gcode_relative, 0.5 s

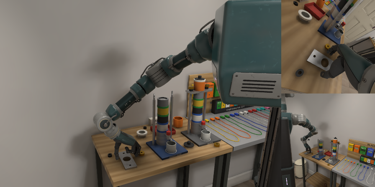R 438 -258 30, 0 0 -100, -83 -55 0, 75, tips 15 2 124, 24 92 126, 6 91 126, -10 41 66, -21 39 59. Base. Camera 169 578 595, 22 -93 -29, -97 -23 -1

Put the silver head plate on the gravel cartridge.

G91 G1 X-0.6 Y0.3 Z-12.7 A0.0 B0.0 C0.0 S73.7
M100 (thumb) 0.0 1.5 0.0
M100 (index) 0.0 -1.7 0.1
M100 (middle) -0.1 -1.5 -0.1
